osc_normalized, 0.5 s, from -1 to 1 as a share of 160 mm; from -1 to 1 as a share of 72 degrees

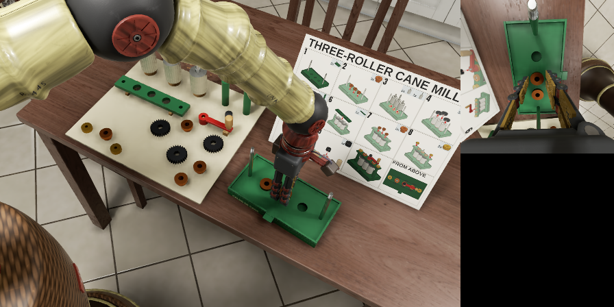R 700 0 62, 0 0 -100, -88 -48 0, 41. Camera 356 -373 898, 26 51 -82, 90 -44 1

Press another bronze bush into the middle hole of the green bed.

[0.002, 0.000, -0.001, 0.000, 0.000, 0.000, 0.75]
